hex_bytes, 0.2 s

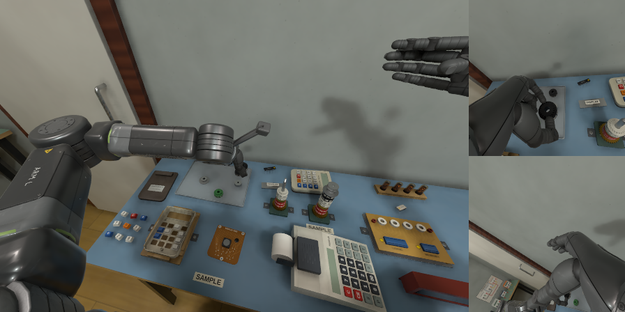R 263 63 284, -99 3 17, 17 1 99, 96, tips 15 -12 123, 21 106 124, 4 106 125, -13 107 122, -28 104 102. L 15 385 392, 34 94 7, 22 0 -98, 17, tips 17 -25 107, 17 -69 108, 7 -45 62, -10 -43 56, -22 -42 51. Camera 568, -1 65 76, 100 2 0

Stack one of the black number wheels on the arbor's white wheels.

8007FE7FA8008008000008008008008008008008008008008008008008008008009258BE8698AB809654FA0800800800800800800800800800800800800800800800
